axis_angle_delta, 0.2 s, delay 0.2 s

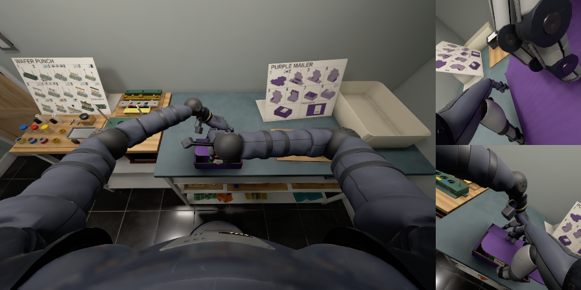R 419 25 1045, -2 18 -98, 100 2 -1, 60, tips 15 9 125, 24 84 125, 6 85 125, -10 40 66, -21 39 60. L 563 -8 938, 0 0 -100, -8 100 0, 96, tips 15 12 123, 24 -106 124, 7 -106 125, -10 -40 66, -21 -39 59. Base. Head 0 57. Camera 120 -1 1548, 54 0 -84, 0 -100 0

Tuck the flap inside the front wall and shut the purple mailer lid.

right position: 0.7 -0.7 0.7; rotation: -0.03 1.00 -0.06 15.4; gripper: 6.0; thumb: 0.0 0.0 0.0; index: 0.0 0.0 0.0; middle: 0.0 -0.1 0.0; ring: 0.0 0.0 -0.1; little: 0.0 0.0 0.0
left position: -0.2 0.2 -0.1; rotation: -0.08 -1.00 -0.03 0.4; thumb: 0.0 0.0 0.0; middle: 0.0 0.0 0.0; ring: 0.0 -0.1 -0.1; little: 0.0 0.0 0.0
base: 0.0 0.0 0.0
